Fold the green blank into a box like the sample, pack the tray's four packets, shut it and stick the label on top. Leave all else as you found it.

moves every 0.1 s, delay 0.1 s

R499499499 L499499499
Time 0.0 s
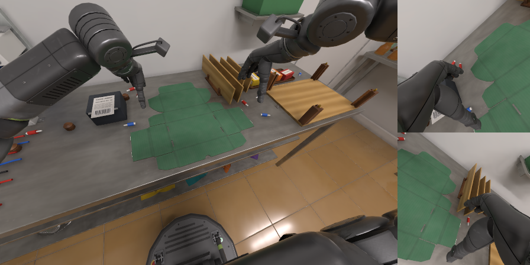C553 R543558338500600500471500596096t515488623i521606624m504606625r487607622l472604602e613498267 L456573342500600500529500404096t515512623i521394624m504394625r487393622l472396602e403552274 E484543

Rm500498500
Ri498500500m500481499r500489501l500498501
Ri496500500m500456485r500458494l502476507
Ri495500500m502446462r502437467l506446496
Rm502461457r503451448l507440468
Ri498500500m502484471l505464455
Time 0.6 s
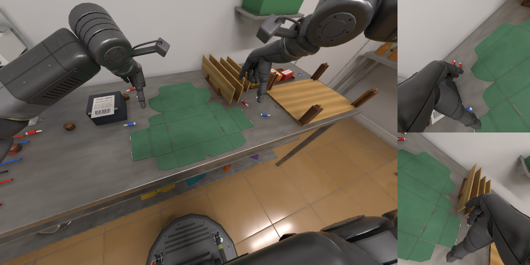C553 R543558338500600500471500596075t515488623i517605624m505552598r489548601l476560605e613498267 L456573342500600500529500404096t515512623i521394624m504394625r487393622l472396602e403552274 E484543

Rl501490466
Rm500499494l500501485
Rm500500495r500501495
R500495498l500501497 L500496498
R500489497501500500500e501492498 L500488498501500500500e505501500
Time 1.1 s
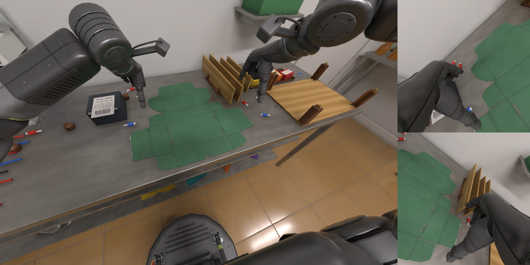C553 R543558338500600500471500596072t515488623i515606624m506544575r490540568l479539561e613498267 L456573342500600500529500404096t515512623i521394624m504394625r487393622l472396602e403552274 E484543

R500480497e500482497 L500479497e509498498
R500473497e499475497 L500473497e512492496
R500470497e498474498 L499471497e512488497
R499473498e498475498 L499474499e511487496
R499477500e497475499 L499477500e509486496
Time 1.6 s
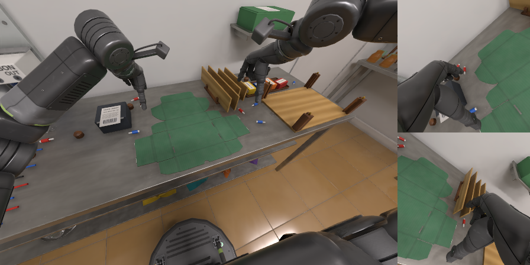C550 R542557343500600501471499596072t515488623i515606624m506544574r490540566l478539560e612501272 L454571347500600501529501404096t515512623i521394624m504394625r487393622l472396602e405559279 E484543

R499479500e498476499 L500479500e508485495
R499479500e498476499 L499479499e508484495
R499478499e498476499 L499479499e508485495
R499478499e498476499 L499479499e508485496
R499479499e498477500 L499479499e508486496
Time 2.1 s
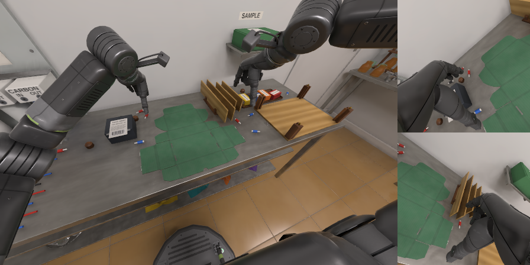C548 R539559349500600500471500596072t515488623i515606624m506544574r490540566l478539560e609501277 L452574353500600500529500404096t515512623i521394624m504394625r487393622l472396602e408564282 E484543

R499479499e498477500 L499480500e509486496
R499480500e498477501 L499480500e510487497
R499485500500500500500e498478502 L500486499e510491496
R499492500e499486503 L499493499e509499498
L499498499500500500500e507504500
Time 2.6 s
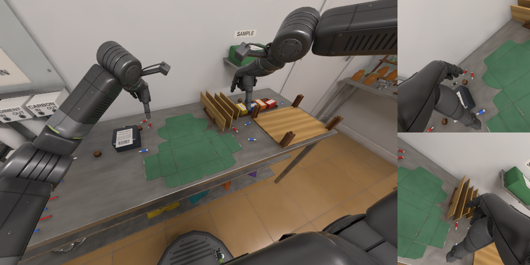C545 R538563355500600500471500596072t515488623i515606624m506544574r490540566l478539560e606502282 L450578358500600500529500404096t515512623i521394624m504394625r487393622l472396602e411570285 E484543

hold
R499497498500500500500
hold
hold
B500498500
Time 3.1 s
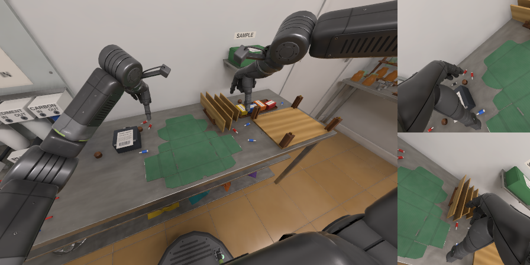C545 R538563355500600500471500596072t515488623i515606624m506544574r490540566l478539560e606501283 L450578359500600500529500404096t515512623i521394624m504394625r487393622l472396602e412572285 E484543

R499499499 B500491503
B499478507
B499465511
B499454513
B499448515
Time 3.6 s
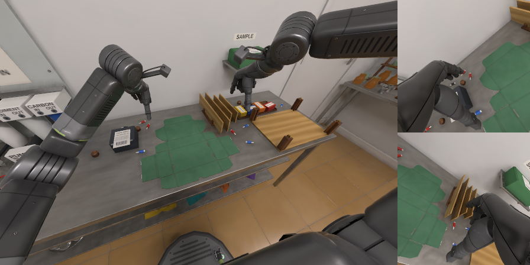C545 R538563355500600500471500596072t515488623i515606624m506544574r490540566l478539560e606501282 L451578359500600500529500404096t515512623i521394624m504394625r487393622l472396602e413572286 E484543

L502499500 B498446516
B499451515
B499459513
B499469510
B499482506
